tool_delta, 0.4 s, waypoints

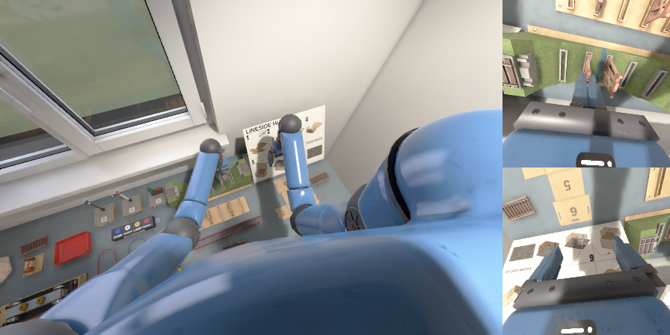R 132 726 447, 0 100 0, -93 0 -36, 94. L -150 809 408, 0 100 0, -93 0 -36, 5. Base. Camera 919, 0 87 49, 100 0 0

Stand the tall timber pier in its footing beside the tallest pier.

R500500500 L500500506500500496495 B500500500
